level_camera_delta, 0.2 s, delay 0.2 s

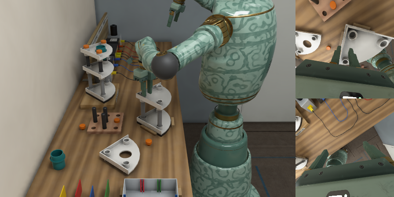R 138 512 1863, -25 96 11, 40 0 92, 110. L -14 658 1255, 0 100 1, 72 -1 69, 24. Base. Camera 850, -1 48 88, 100 2 0

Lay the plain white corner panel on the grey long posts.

R500500500 L530500538500500500500
